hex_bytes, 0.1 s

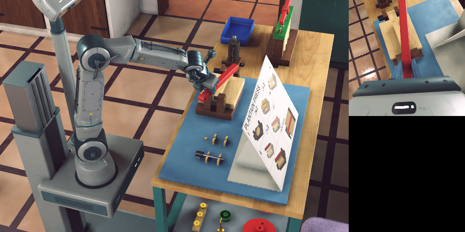R 89 1235 1559, 29 86 41, 81 0 -58, 23. Base. Camera 1398, -2 66 75, 100 4 0

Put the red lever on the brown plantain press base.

89D7FA88C87780273CE13800800800
